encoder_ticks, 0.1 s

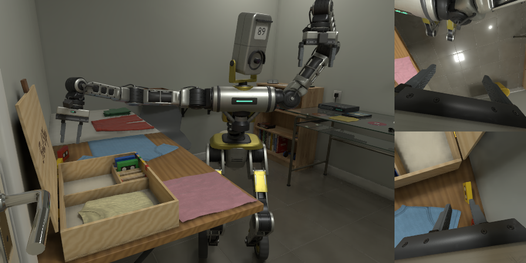R joints 110 85 -93 56 -96 89 -54, 382 -694 126, 27 -11 -96, 39 -90 21, 41. L joints 13 142 34 97 -24 115 -145, 223 258 408, 0 0 -100, 0 100 0, 110. Torso joints 265. Base. Camera 1303 -195 423, -96 -2 -27, -2 100 1
3303,3014,988,2689,958,3056,1430,41,2197,3663,2440,3154,1775,3358,398,110,265,0,0,2048

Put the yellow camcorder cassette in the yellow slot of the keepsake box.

3284,3002,984,2649,966,3011,1449,41,2197,3663,2440,3154,1775,3359,398,110,265,0,0,2048
